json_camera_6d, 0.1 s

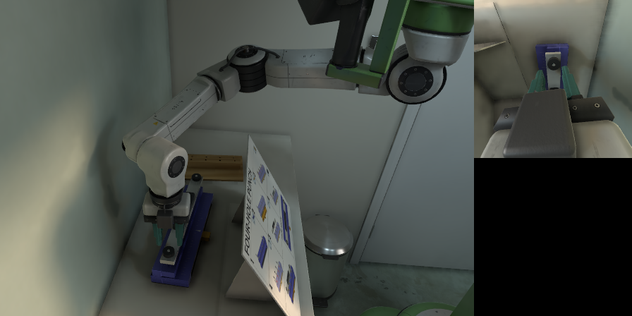R -157 187 815, -6 82 57, -100 -3 -6, 36. Base. Camera 769, 5 -82 -57
{"arm": {"position": [-0.157, 0.187, 0.815], "rotation": [0.026, 0.574, -0.818, -0.998, -0.034, -0.055], "gripper": 0.036}, "base": [0.000, 0.000, 0.000]}

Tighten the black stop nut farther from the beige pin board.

{"arm": {"position": [-0.145, 0.148, 0.836], "rotation": [0.384, 0.548, -0.743, -0.922, 0.180, -0.344], "gripper": 0.060}, "base": [0.000, 0.000, 0.000]}
